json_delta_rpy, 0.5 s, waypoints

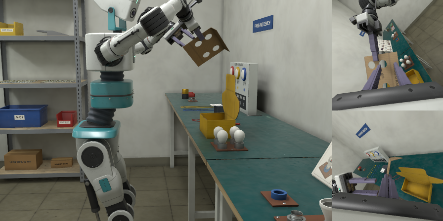R 465 -16 479, 49 71 -50, 32 -69 -65, 1. L 417 52 457, 41 -82 -40, -71 -1 -71, 46. Base. Camera 215 -1751 393, 5 99 -15, 100 -5 0

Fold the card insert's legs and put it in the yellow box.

{"right": {"position": {"x": 0.2, "y": -0.2, "z": 0.1}, "rotation": {"roll": 3.6, "pitch": 4.7, "yaw": -3.3}, "grip": 0.00}, "left": {"position": {"x": -2.0, "y": 0.1, "z": -4.0}, "rotation": {"roll": 0.1, "pitch": 0.2, "yaw": -0.1}}}
